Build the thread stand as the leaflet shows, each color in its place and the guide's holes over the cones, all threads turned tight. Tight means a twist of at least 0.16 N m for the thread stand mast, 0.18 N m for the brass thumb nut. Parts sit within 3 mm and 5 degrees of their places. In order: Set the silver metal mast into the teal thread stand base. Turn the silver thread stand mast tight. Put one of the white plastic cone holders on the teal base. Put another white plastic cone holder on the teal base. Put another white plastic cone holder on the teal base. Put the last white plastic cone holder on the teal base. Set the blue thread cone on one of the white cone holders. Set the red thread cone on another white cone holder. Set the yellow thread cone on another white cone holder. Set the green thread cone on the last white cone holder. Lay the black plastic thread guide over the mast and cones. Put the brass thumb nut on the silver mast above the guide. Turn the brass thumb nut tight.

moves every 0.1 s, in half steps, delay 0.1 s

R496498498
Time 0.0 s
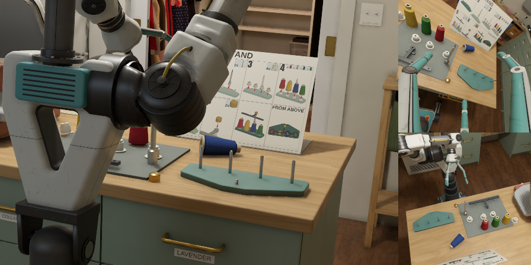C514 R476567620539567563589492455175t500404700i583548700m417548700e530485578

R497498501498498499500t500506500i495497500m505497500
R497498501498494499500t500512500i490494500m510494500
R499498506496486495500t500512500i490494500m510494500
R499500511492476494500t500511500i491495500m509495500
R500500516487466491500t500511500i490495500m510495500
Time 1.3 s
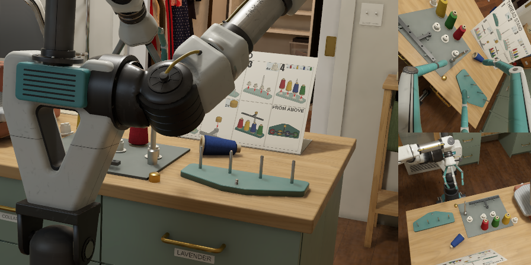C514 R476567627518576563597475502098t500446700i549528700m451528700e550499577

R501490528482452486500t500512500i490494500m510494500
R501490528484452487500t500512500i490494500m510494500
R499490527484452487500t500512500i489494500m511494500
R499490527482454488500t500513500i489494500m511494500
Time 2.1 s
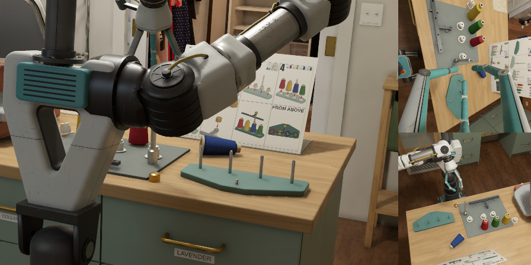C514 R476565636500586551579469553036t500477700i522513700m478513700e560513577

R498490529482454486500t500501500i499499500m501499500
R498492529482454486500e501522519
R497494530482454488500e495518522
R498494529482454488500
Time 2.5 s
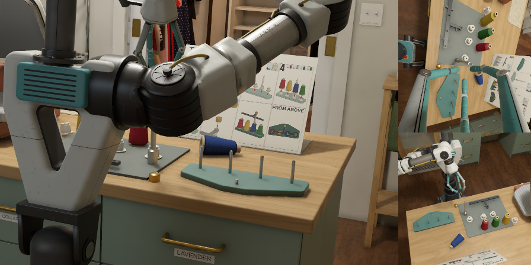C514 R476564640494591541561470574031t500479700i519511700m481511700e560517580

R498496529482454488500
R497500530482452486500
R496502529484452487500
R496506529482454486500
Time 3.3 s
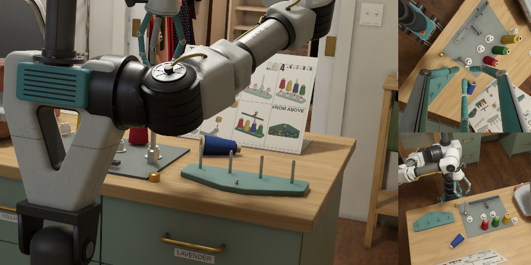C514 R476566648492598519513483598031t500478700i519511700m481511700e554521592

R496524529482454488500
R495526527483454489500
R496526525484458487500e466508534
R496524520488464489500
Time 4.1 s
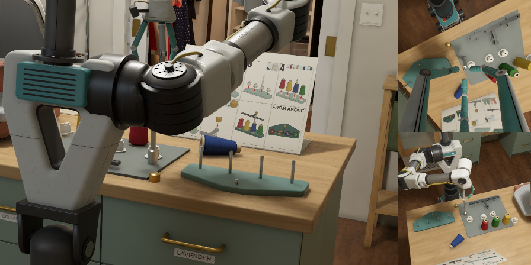C514 R476573654499600500471499596031t500478700i519511700m481511700e544524603

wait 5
R495496497
hold
hold
hold
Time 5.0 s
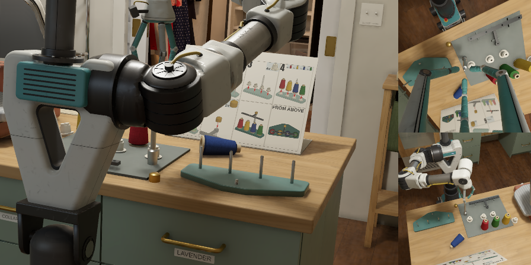C514 R475573654500600500470500595031t500478700i519511700m481511700e544524603

R496500498t500501500i499500500m501500500
R496508498
R496522498
R498546499
R498568499
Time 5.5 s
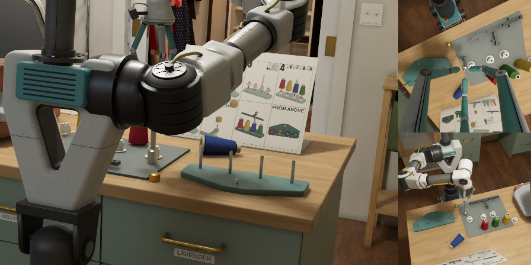C514 R475575654500600500470500595029t500479700i518511700m482511700e544525603

R498586499
R498594499
R496596498
R496592498t500503500i497498500m503498500
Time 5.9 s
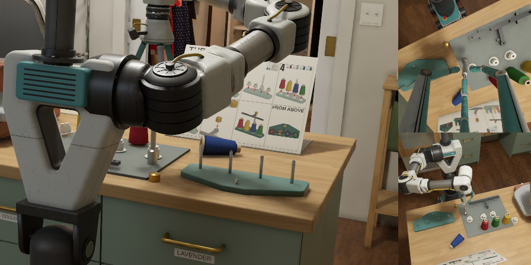C514 R476588654500600500470500595029t500479700i518511700m482511700e546531604

R496576498t500505498i494497498m506497498
R496556498t500513496i484491494m516491494e513526498
R496532498t500500501i500500501m500500501
Rt500496502i505502502m495502502
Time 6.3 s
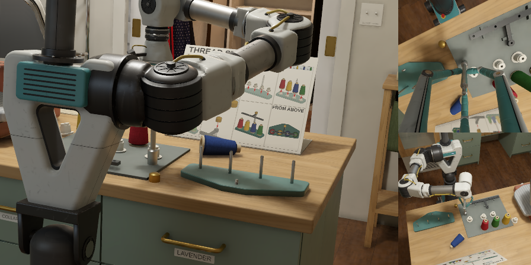C514 R475600654500600500470500595011t500487697i509506697m490506697e548538605

Rt500495502i507503503m494503503
Rt500499500i502501500m498501500
hold
hold
Rt500503500i498499500m503499500
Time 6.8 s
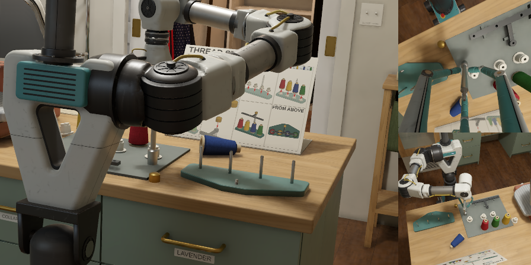C514 R475601654500600500470500595022t500483700i515508699m485509699e548538605

Rt500505500i496498500m504498500
Rt500505500m504498500
Rt500505500i496498500m504497500
Rt500505500i496498500m504497500
Rt500500499i496498500m499500500
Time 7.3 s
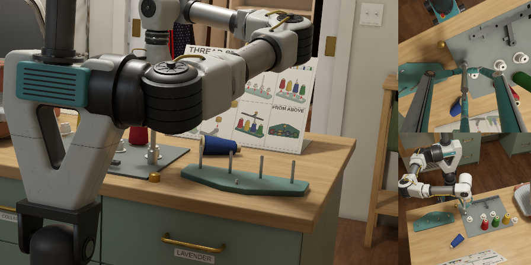C514 R475601654500600500470500595013t500488700i511506699m488507700e548538605

Rt500503499i498499499m504498499
Rt500509497i492495497m511494496
Rt500512496i489493495m515491494
Rm513491494
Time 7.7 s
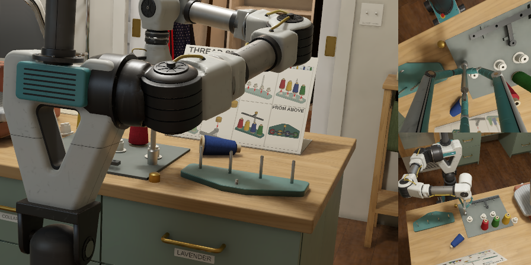C514 R475601654500600500470500595010t500490699i510506699m489507700e548538605

Ri488493495
Rt500509497
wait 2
R498490499
R498478499
R498462499
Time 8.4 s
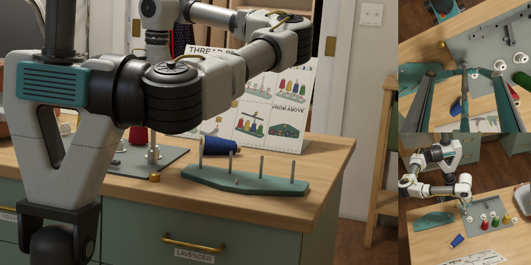C514 R475601654500600500470500595009t500490699i509505699m490507699e548538605

R500448496
R518438483
R541434465500498500500t500511496i486493494m514490494
R573448444t500512496i485492493m516489493
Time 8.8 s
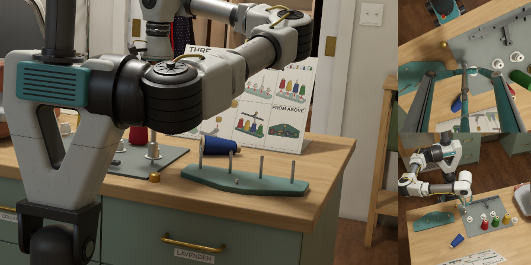C514 R476595654500600500470500595009t500490699i509505699m490507699e548535604

R597468425t500513495i483491492m518488492
R614488414500498500500i483491493e599514396
R621494410e598516385
R622498408500496500500
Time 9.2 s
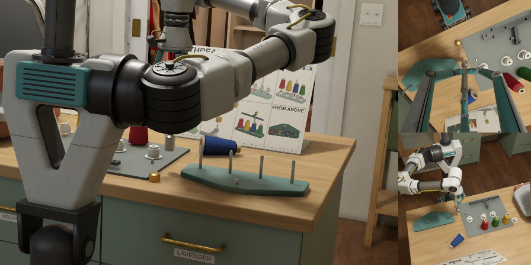C514 R489589644500600500469500595008t500491699i509505699m490507699e559535593

R620498408
R620498408498496499500
R619500409
R611504414e558530366
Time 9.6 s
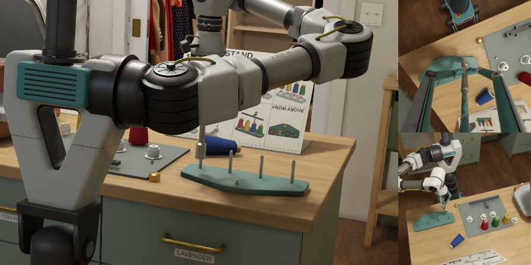C514 R509589630499600501467499595008t500491699i509505699m490507699e573538573

R600512424499498497500
R570522445
R540528467
R515522485
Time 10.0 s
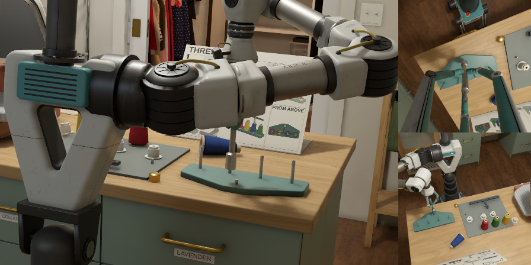C514 R525591618500600501466499594008t500491699i509505699m490507699e581543554

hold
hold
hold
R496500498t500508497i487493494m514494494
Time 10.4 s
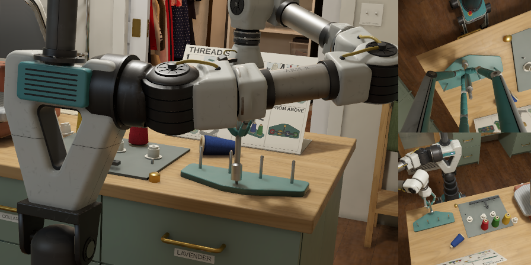C514 R527594616500600500466500594000t500496697i506502698m494501698e582545551

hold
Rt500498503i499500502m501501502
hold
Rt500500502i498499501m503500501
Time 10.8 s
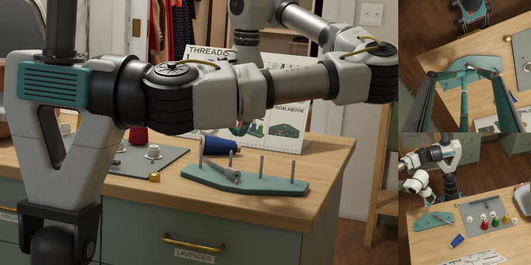C514 R527594616500600500466500594000t500496698i506503698m493502698e582545551

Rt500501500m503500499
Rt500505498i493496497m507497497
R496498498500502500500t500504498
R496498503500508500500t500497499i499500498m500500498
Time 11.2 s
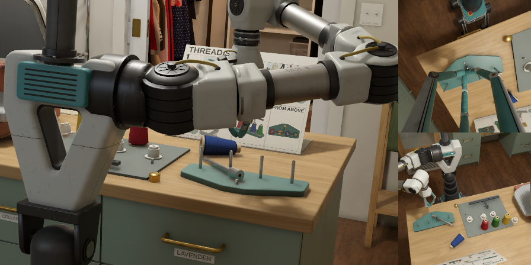C514 R527594616500600500466500594000t500496699i506503700m494503700e582545551

R494500506501518498500t500486501i509506500m491505500
R492504516499536497500t500481501i515509500m485509500
R488506523499554497500m487508501
R484510530497572496500i507504500
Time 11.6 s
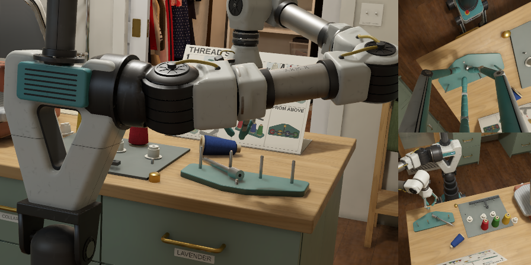C514 R527595617501600500477500597028t500479700i517510700m483510699e582545552

R484512534498582495500
R483512536498588495500e487490536
R482512538500592496500e487488534
R482510538500592496500
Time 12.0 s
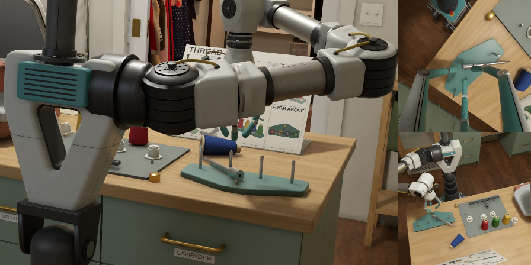C514 R525597623503600498520502598036t500476700i521512700m479512699e580544559

R482512538500592496500
R482512538498592495500
R482514538498592495500
R482512538499592493500
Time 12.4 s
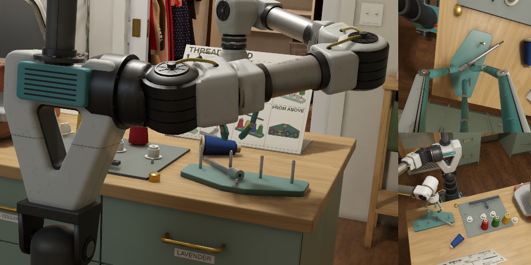C514 R523599629504600495564501577036t500476700i521512700m479512699e577542565

R484514539499594493500e484494534
R484512539499594493500e481492535
R484512539500592496500e484494530
R482512538500592496500e485496533
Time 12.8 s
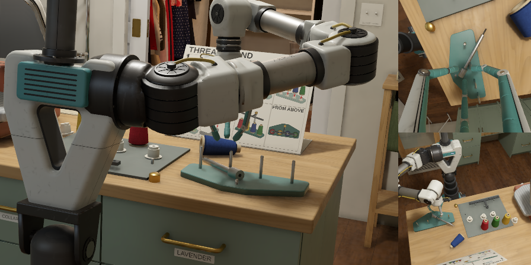C514 R521601635504600492593499537036t500476700i521512700m479512699e574541572

R482512538500592496500e484498530
R482514538498592495500e483496532
R485514537498592495500e483498527
R486516535500586496500e486502526
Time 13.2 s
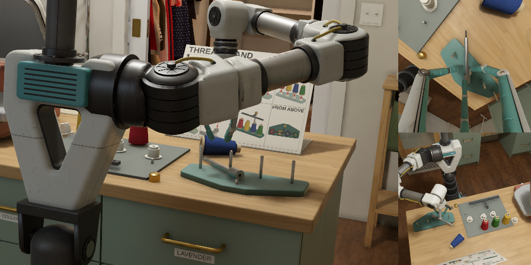C514 R518604641502599490599497488036t500476700i521512700m479512699e571540578

R487518529500576496500
R490524519500554496500
R493526510501532498500
R494520503501514498500
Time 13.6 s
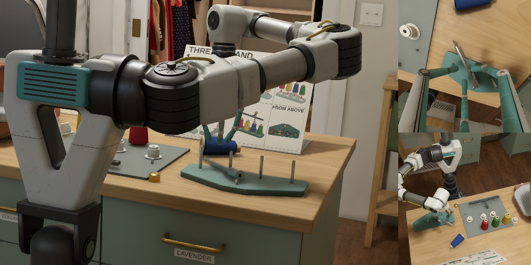C514 R517607645500599489588494452036t500476700i521512700m479512699e569540582

hold
hold
R498500499
hold
hold
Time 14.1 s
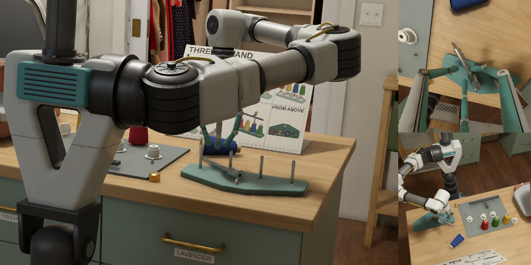C514 R516609646500599489586494449036t500476700i521512700m479512699e569541582

hold
R496500498
R497510496
R497524496
R498548495
R497566494t500503500i497498500m502499500
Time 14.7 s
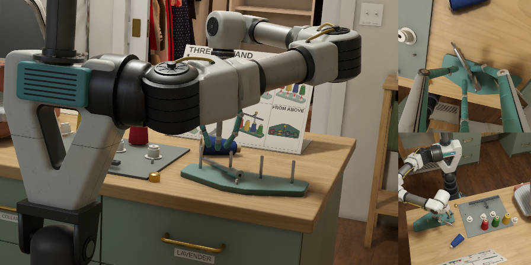C514 R517611645500599489586494449036t500476700i521512700m479512699e569542582

R497568494t500504499i496497499m504497499
R498556495t500508498i490494497m510494497
R497534496t500502500i498499500m501499500
Rt500498501i502502501
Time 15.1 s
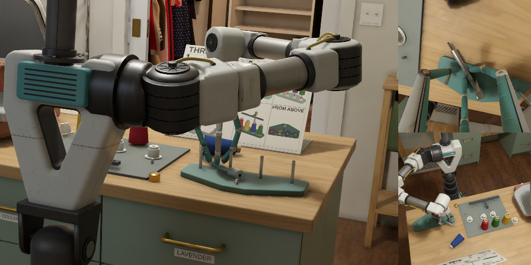C514 R517621645500599489586494449024t500481699i516509698m484509698e570546582

R496504498500502500500m496503502
hold
hold
hold
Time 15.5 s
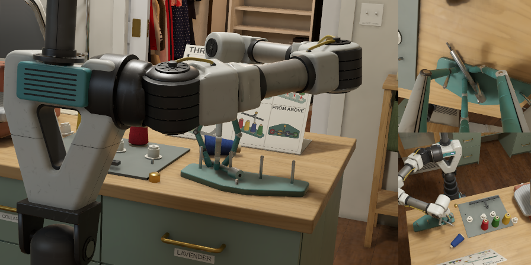C514 R517623645500599489585494448028t500480699i517510699m482510700e570547582

Rt500502500i498499500m503498500
Rt500504500i497498500m504497500
Rt500505500i496498500m505497500
Rt500505500i497498500m505497500
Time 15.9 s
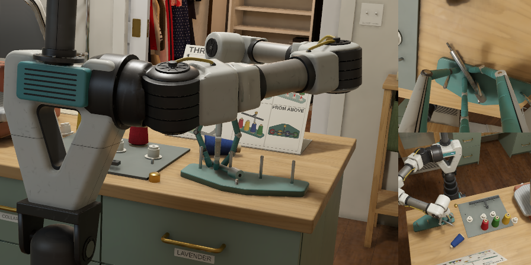C514 R516623645500599489585494448022t500483699i515509699m485508700e570547582

Rt500505500i496498500m505498500
Rt500505500i501500500m505497500
Rt500506500m506497500
Rt500507499m507497499
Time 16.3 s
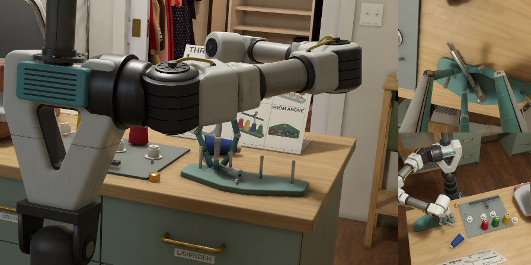C514 R516623645500599489585494448017t500487700i515509700m489505700e570547582

Rt500500499m507497499
Rm507497499
Rt500513496i485491495m516492493
Rt500526490i470483486m530485483
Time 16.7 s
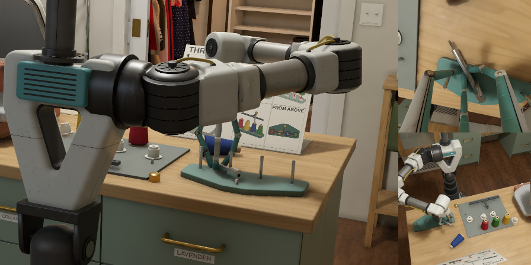C514 R516623644500599489585494448012t500488699i516509700m493502701e570547582

Rt500532485i458476477m539481475
Rt500523490i467481484m530485483
Rt500519492i471482487m526487486
hold
hold
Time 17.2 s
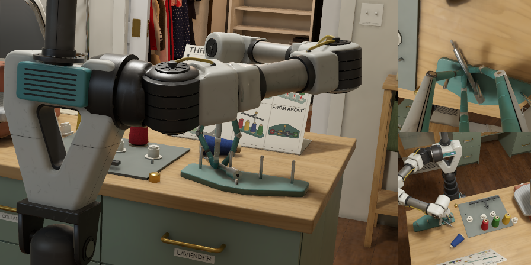C514 R517623645500599489585494448006t500494697i515509699m496500699e570547582

R496490498
R495482497
R493472496
R489464494
R489458494
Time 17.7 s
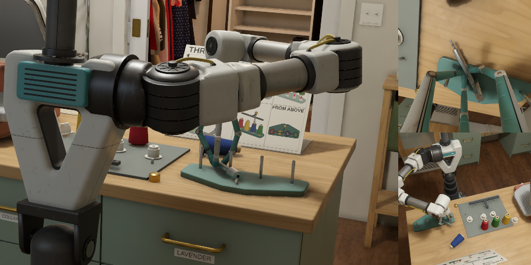C514 R516621644500599489585494448006t500495697i515509699m496501699e570547582

R489454494
R491450495t500522490i467480484m530484482
R493448496t500525488i463478481m534482479e497474496
R495446497t500528486i460476478m537481476
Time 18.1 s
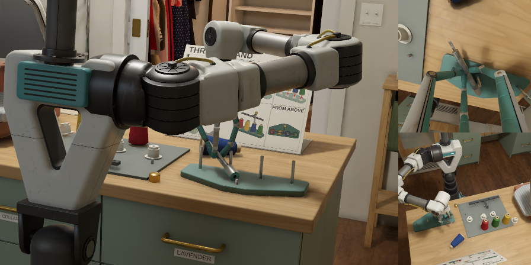C514 R515615644500599489585494448005t500495697i515509699m496500699e570544582

R495446497
R495446497t500527487
R496448498
R496452498
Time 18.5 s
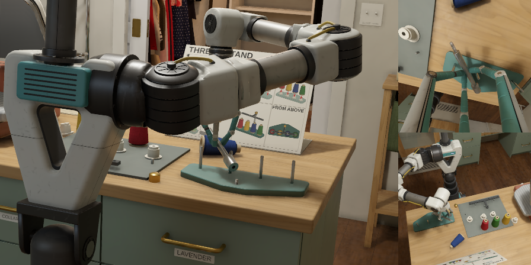C514 R515607644500599489585494448005t500496696i515510699m496501699e569540581

R496458498
R496472498
R496482498
hold
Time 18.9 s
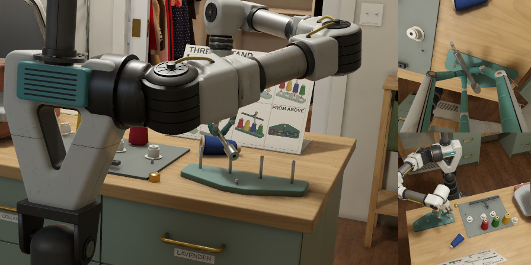C514 R515601643500599489585494448005t500496696i515510699m496501699e569538581

hold
hold
R498486499
R500474496502498501500
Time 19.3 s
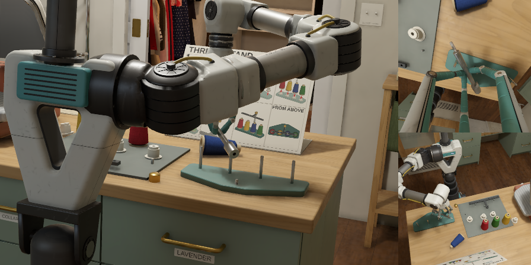C514 R515600643500599489585494448005t500496696i515510699m496501699e568537581

R502464488508494506500
R508464477516490513500
R513472466523484521500
R519480460529482527500
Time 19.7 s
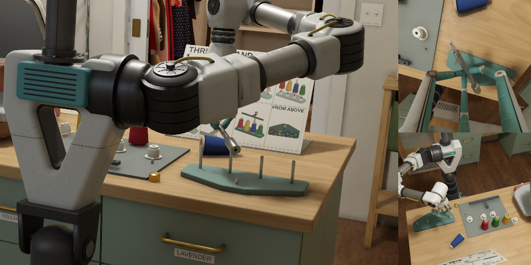C514 R515597643497600492587498450005t500496696i515510699m496501699e570537578

R521486457532480529500
R522490455532478529500
R521490457532478529500
R521492457531478530500
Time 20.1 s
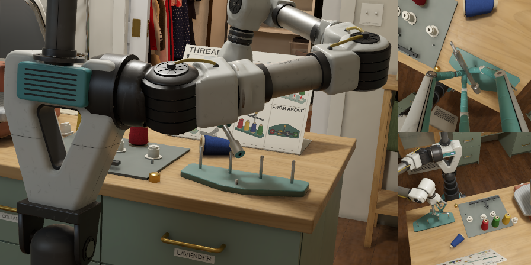C514 R517594638483598508590518460005t500496696i515510699m496501699e579543561

R520494458533478531500
R520494458533478531500
R521494457533478531500
R520494458533478531500
